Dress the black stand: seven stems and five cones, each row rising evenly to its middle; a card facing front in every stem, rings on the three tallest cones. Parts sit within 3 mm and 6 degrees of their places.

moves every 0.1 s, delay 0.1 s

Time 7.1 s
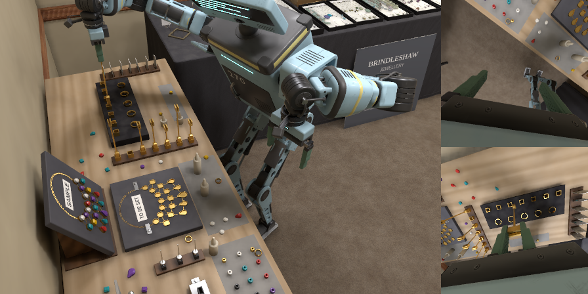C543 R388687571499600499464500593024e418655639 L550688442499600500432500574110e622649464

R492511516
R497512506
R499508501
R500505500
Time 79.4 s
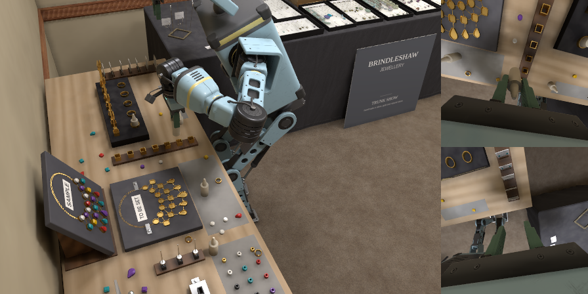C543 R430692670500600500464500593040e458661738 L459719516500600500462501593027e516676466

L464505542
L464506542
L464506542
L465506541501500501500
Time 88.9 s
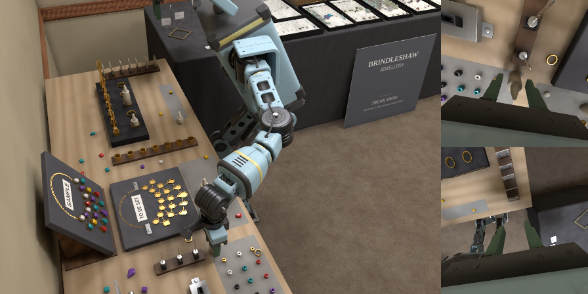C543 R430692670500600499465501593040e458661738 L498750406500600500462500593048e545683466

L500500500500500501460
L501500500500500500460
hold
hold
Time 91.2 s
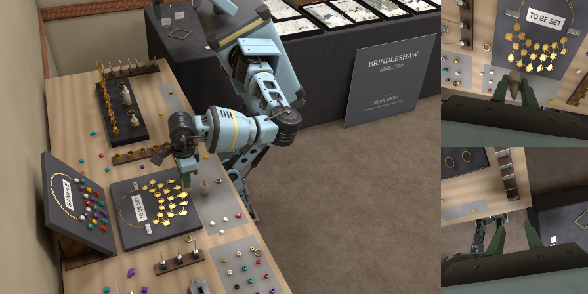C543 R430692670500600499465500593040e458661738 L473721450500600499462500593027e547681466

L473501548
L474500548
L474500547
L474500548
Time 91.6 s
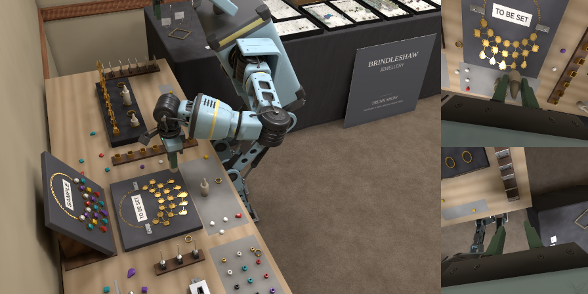C543 R430692670500600499465500593040e458661738 L462722471500600500462500593027e536680464

L473500548e464494499
L473500548e461492501
L473500548
L474501547
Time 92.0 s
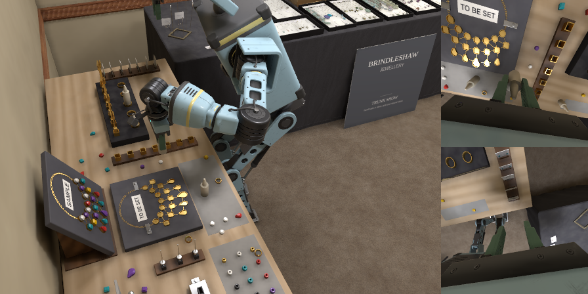C543 R430692670500600499464500593040e458661738 L452721489500600500462500593027e524678465

L474500548
L474501548
L473500548e454493516
L473500547
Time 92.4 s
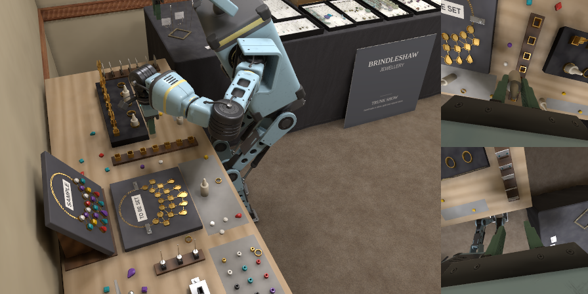C543 R430692670500600499465500593040e458661738 L439722512500600500462500593027e499676470

L474500547
L474501548
L473500548
L474501547e460495532
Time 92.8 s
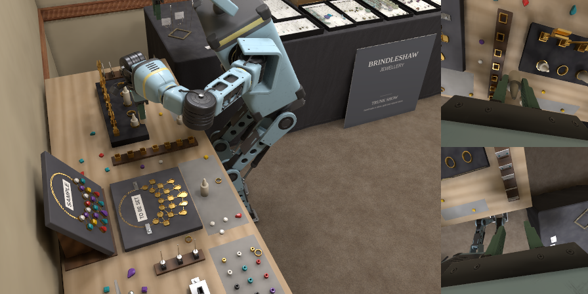C543 R430692670500600500465500593040e458661738 L427722533500600499462501593027e480675481

L474504548501500500500
L475508547
L477518543
L479525538
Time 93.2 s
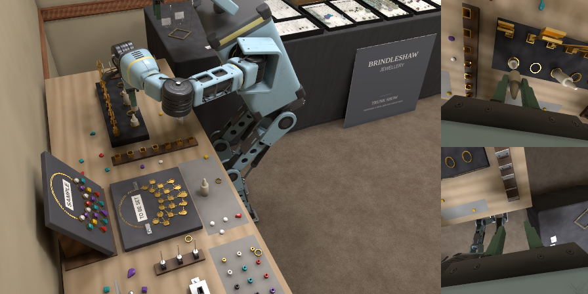C543 R430692670500600500464500593040e458660738 L416724553501600500462500593027e464676497

L485527527
L491525516e490509514
L497518506
L499510501
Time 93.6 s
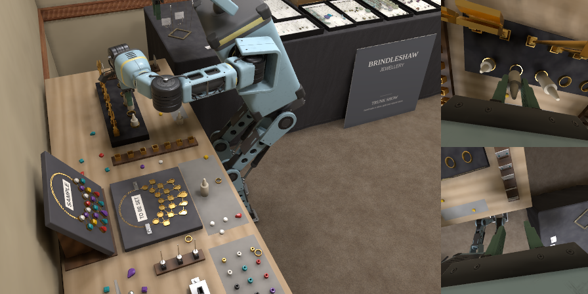C543 R430692670500600499465500593040e458661738 L410736563500600500462500593027e459681504

L500504499
L500503499
hold
hold
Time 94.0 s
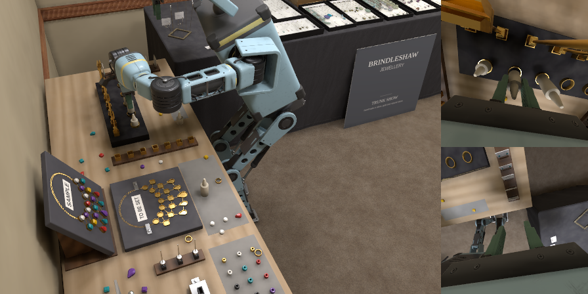C543 R430692670500600499465500593040e458661738 L410737563500600500462500593027e459681504

L500500500
hold
L500501500
L499505500499500499500
L498510500
L498512500
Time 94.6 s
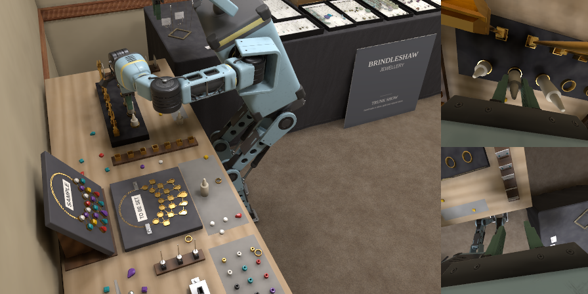C543 R430692670500600499465500593040e458661738 L409740563501600499462501593027e458682505

L500510500500500499500
L500506500
hold
hold
hold
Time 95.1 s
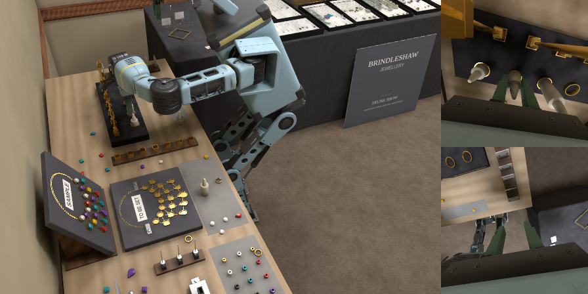C543 R430692670500600499465500593040e458661738 L409742563502600499462502593027e458684505

L500501500500500500521
L500498500
L500486500
L500472500
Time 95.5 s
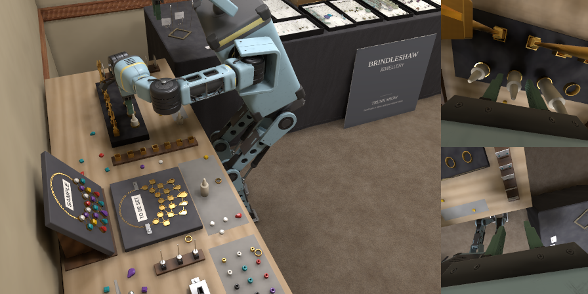C543 R430692670500600499465501593040e458661738 L409740563502600499462502593048e458683505

L502461497
L506457493e505475494
L514466482e513481482
L523481471e521491471
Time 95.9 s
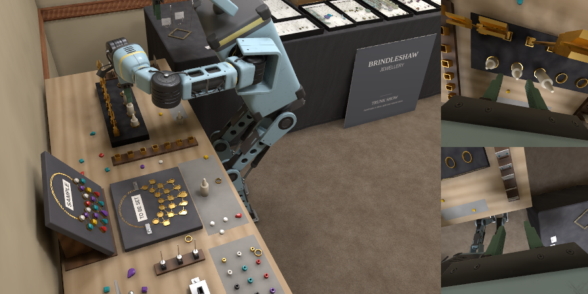C543 R430692670500600499465501593040e458661738 L411725561501600499462501593048e459676503

L530494463e528499464
L532499459e534502461
L535503457e539504461
L535504458e542502464
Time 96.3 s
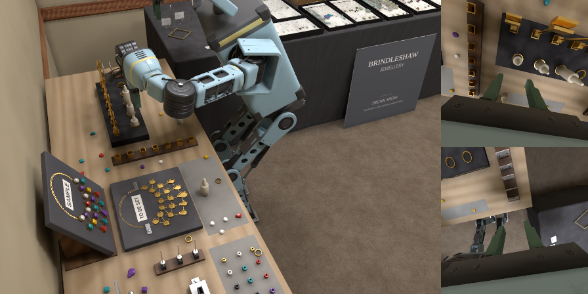C543 R430692670500600499465501594040e458661738 L426723543501600499462501593048e476675485

L535503458500500500500e545502467
L535505458
L534503457
L534503457
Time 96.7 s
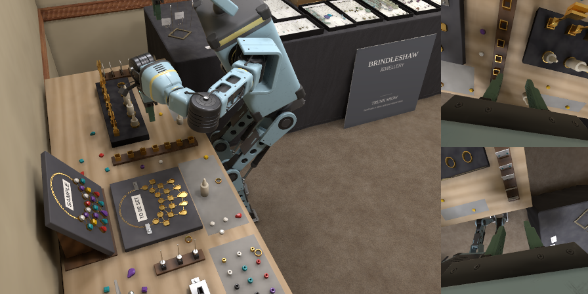C543 R430692670500600499464501593040e458661738 L441724524501600500462501593048e496677471

L534503458
L534503458
L534503458
L535503458499500500500
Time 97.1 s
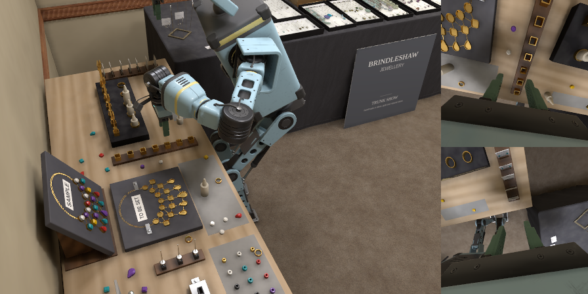C543 R430692670500600499465501593040e458661738 L456726506501600500462501593048e520679465

L535503458
L535503458500500500500
L535503457
L535503457e550504508
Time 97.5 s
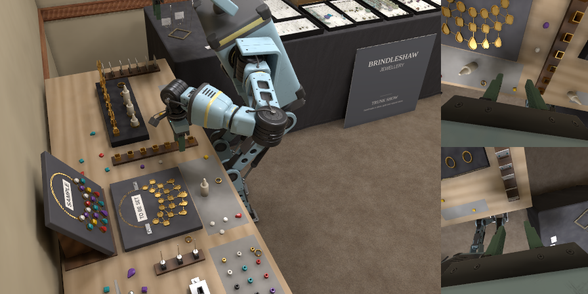C543 R430692670500600499465501593040e458661738 L472727488500600500462500593048e545681466

L534503458e546506510
L533503459e541507512
L531503462
L527505467
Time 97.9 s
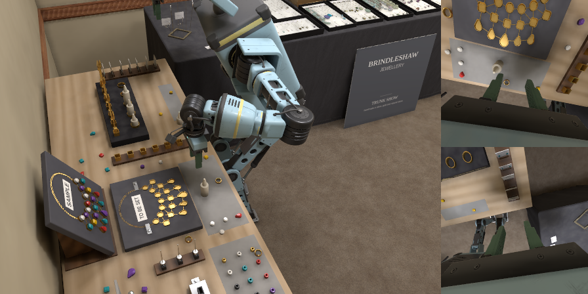C543 R430692670500600499465501593040e458661738 L486728471500600500462500593048e563683471

L518510478
L509515489
L503513496
L500508499
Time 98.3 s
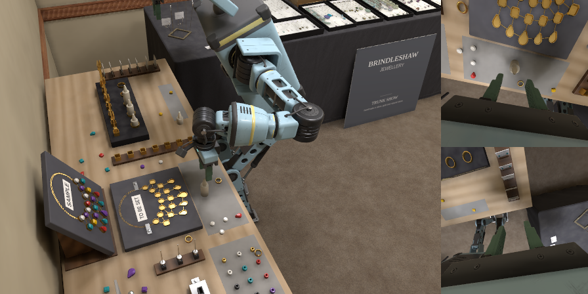C543 R430692670500600499465501593040e458661738 L492734464501600500462500593048e568683473

L499505500
hold
L500501500
hold
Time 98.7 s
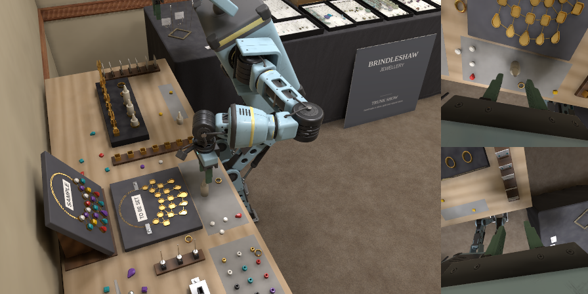C543 R430692670500600499465500593040e458661738 L491735464501600500462500593048e568683473

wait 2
L498509500500500501500
L497520499
L497527499e499503499
L498529499
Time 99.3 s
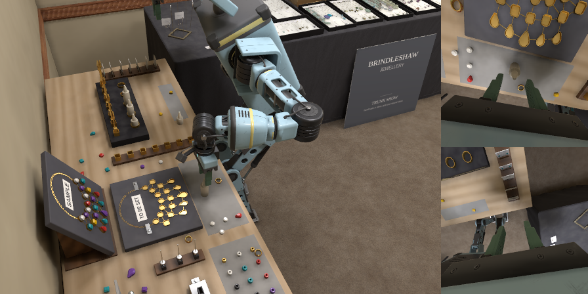C543 R430692670500600499465501593040e458661738 L491741464500600500462500593048e567683473

L499524499
L500516500
L501508500
L500503500
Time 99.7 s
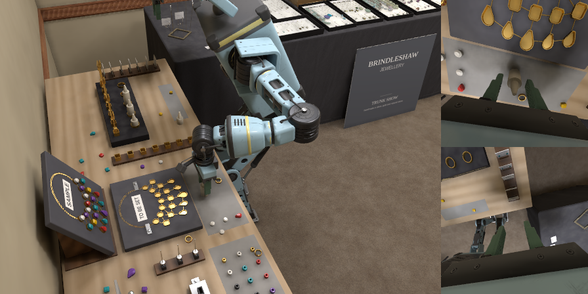C543 R430692670500600499465501593040e458661738 L490750464500600500462500593048e566683472

hold
L500500500500500500460
L500499500500500500460
L500499500500500500462
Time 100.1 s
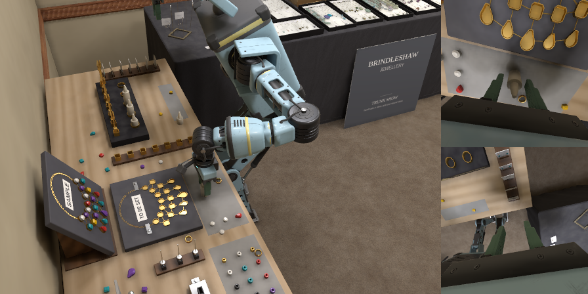C543 R430692670500600499465500593040e458661738 L490750464500600500462500593031e566683472

hold
hold
hold
L499488502
L496476506
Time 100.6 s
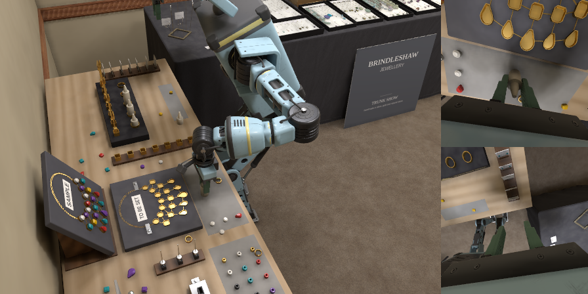C543 R430692670500600499465500593040e458661738 L490749464500600500462500593027e566683473

L490467518
L484463530
L480463536
L479465538
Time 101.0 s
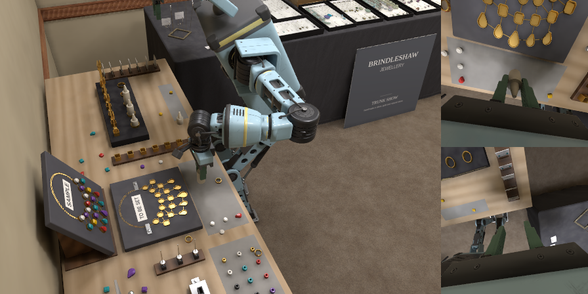C543 R430692670500600499465500593040e458661738 L486737471500600500462500593027e564682471

L477471542501499500500
L475479545
L474488548
L473494550e450495492
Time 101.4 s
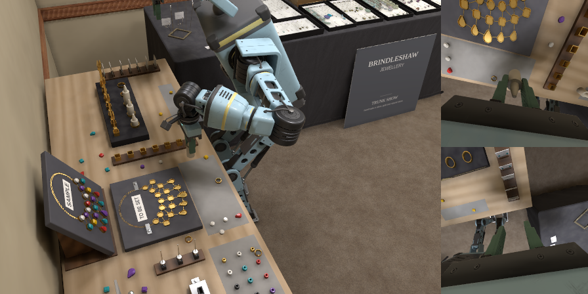C543 R430692670500600499465500593040e458661738 L476724489500600500462500592027e549681466

Re501499501 L473499551e446492496
L473501551e442491500
L473502550e441492504
L473503550
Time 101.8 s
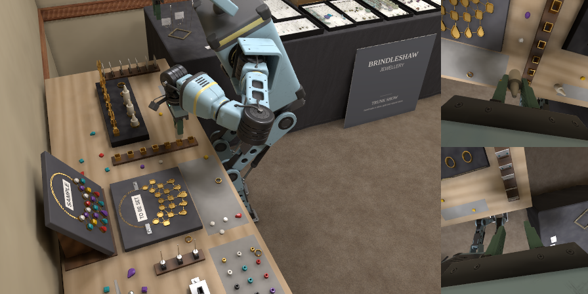C543 R430692670500600500464500593040e458661738 L463723513500600499462501592027e519677465

L473504550
L473505551
L473505550e443496524
L473504550e446496528
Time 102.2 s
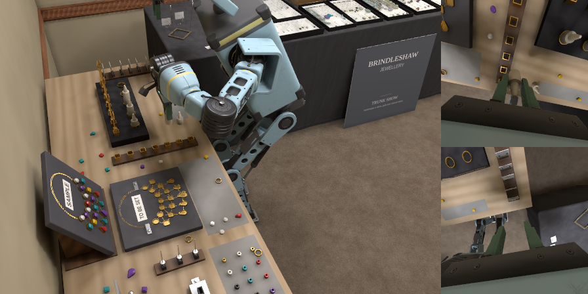C543 R430692670500600500465500593040e458661738 L451725535500600499462501592027e492676474

L473504551e448498533
L473505551501501500500e451498538
L473505550
L473504550
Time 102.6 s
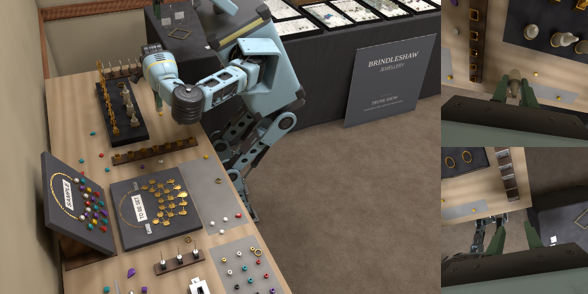C543 R430692670500600500465500593040e458661738 L441726554500600500462500592027e475675485

L473504549
L471504549
L467505546e472500548
L462505542
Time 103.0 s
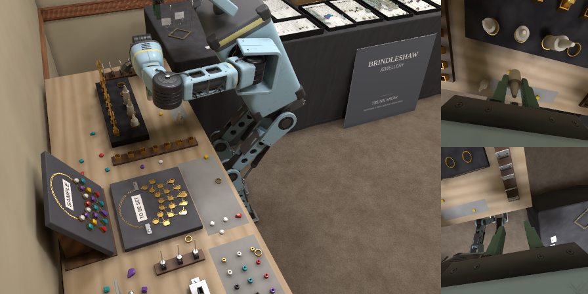C543 R430692670500600500465500594040e458661738 L427728578500600500462500593027e456676510

L457504535
L453505530
L452505525
L455506520
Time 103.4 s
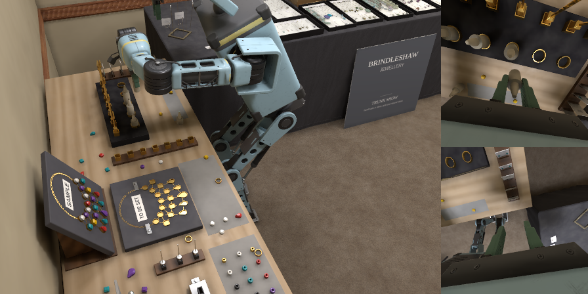C543 R430692670500600500464500593040e458661738 L408730593500600500462500593027e448678530

L466511513
L480516506
L491515501
L497509499
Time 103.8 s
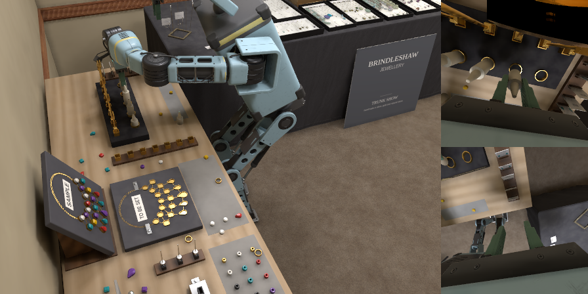C543 R430692670500600499465500593040e458661738 L396735598500600500462500593027e447681540

L499505499
L500503500
hold
hold
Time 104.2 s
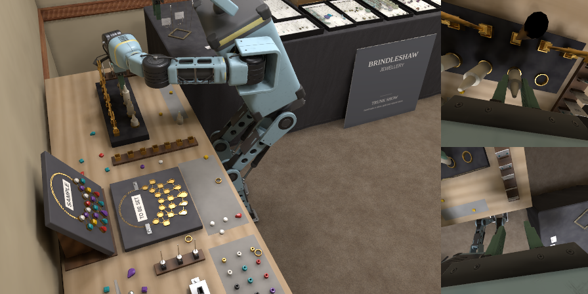C543 R430692670500600499465500593040e458661738 L396737598499600500462500593027e447682540

L500500499
hold
hold
hold
L501505500500500499500e500500500
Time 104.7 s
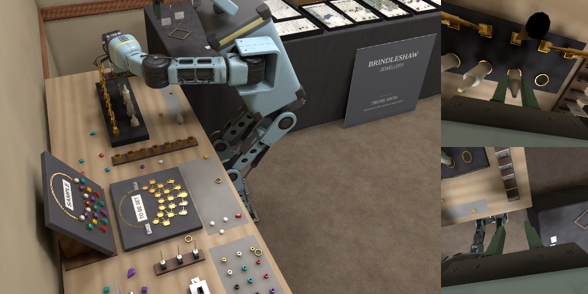C543 R430692670500600499465501593040e458661738 L396738598500600500462500593027e447682540

L502511500500500498500e500502501
L501512500
L500510500
L500507500
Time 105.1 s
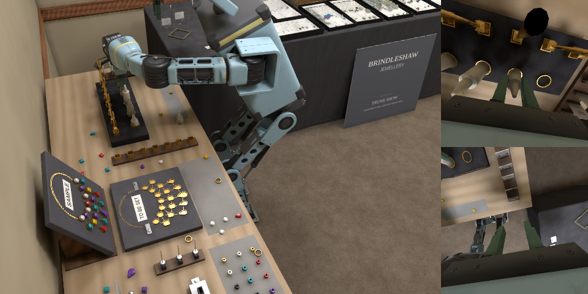C543 R430692670500600499465501594040e458661738 L396741598501600500462500593027e447684541

hold
hold
L500502500500500500521
L500498500
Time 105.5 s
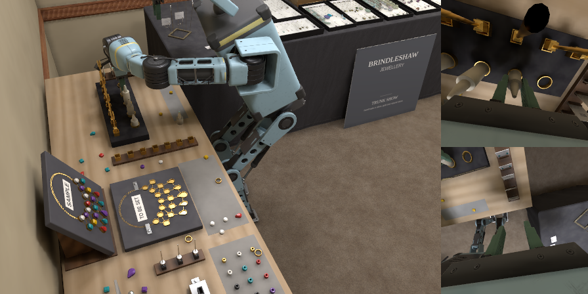C543 R430692670500600499465500593040e458661738 L396742598501600500462500593027e447684541

L500486500
L500472500
L501462499
L504458495
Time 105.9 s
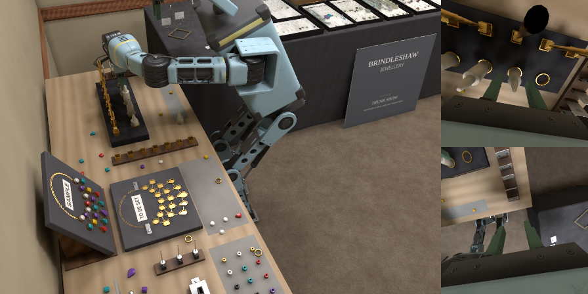C543 R430692670500600499465501593040e458661738 L396736598501600500462500593048e447681540

L512463485e504479479
L521473475e507483465
L528485466e510491455
L532493461e515497448
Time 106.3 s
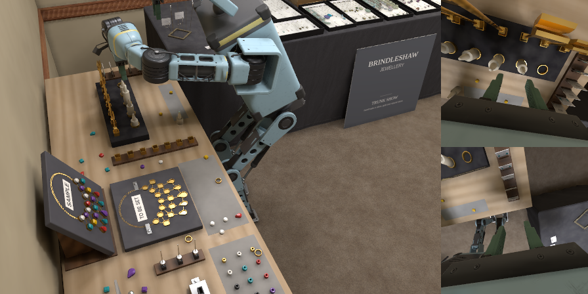C543 R430692670500600499465501593040e458661738 L403720591501600500462500593048e450672527

L535498458e518500448
L535497458e522498450
L535498459
L535497459500500500500
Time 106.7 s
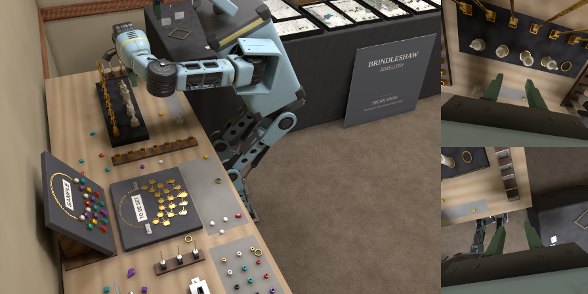C543 R430692670500600499465501593040e458661738 L418718573500600500462500593048e459671505

L535499458
L535498458
L535498459
L535498459e541499462
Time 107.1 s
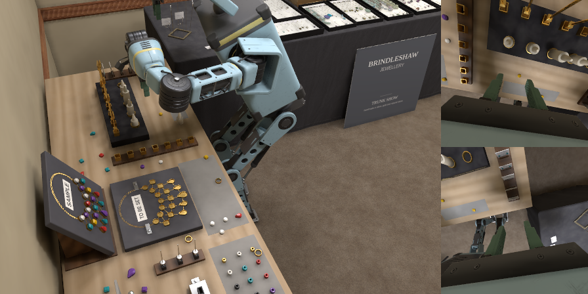C543 R430692670500600499464501593040e458661738 L433717555500600500462500593048e473672487

L535498458
L534497459
L534497459
L534498459
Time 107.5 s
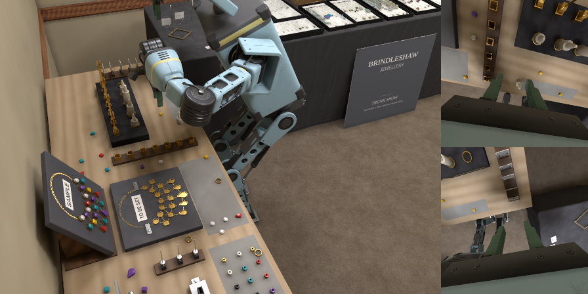C543 R430692670500600499465501593040e458661738 L446716540500600501462499593048e488673476

L533498461
L530498465499500500500
L522498474
L514498483
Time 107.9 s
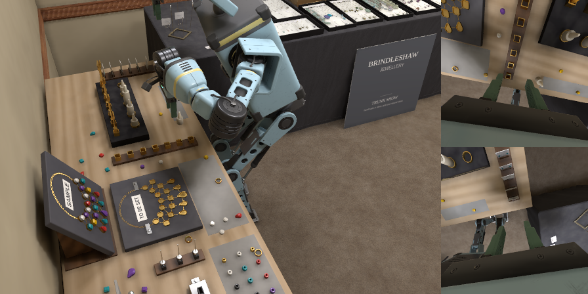C543 R430692670500600499465501593040e458661738 L462715522500600500462500593048e514676466

L506499492
hold
hold
hold
